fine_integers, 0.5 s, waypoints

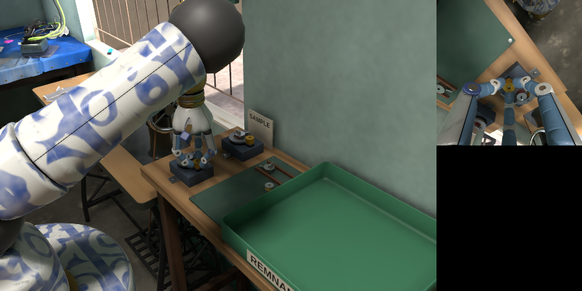R 517 195 56, 0 0 -100, -22 98 0, 15, tips 0 -16 146, 13 7 147, -13 8 146. Base. Camera 47 -451 588, 54 65 -53, 75 -66 -5
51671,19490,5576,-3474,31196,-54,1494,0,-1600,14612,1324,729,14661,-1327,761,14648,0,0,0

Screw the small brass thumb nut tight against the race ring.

51610,19403,5754,12916,28610,-44,31,0,-538,14116,-213,-101,13818,58,-71,13835,0,3,-1
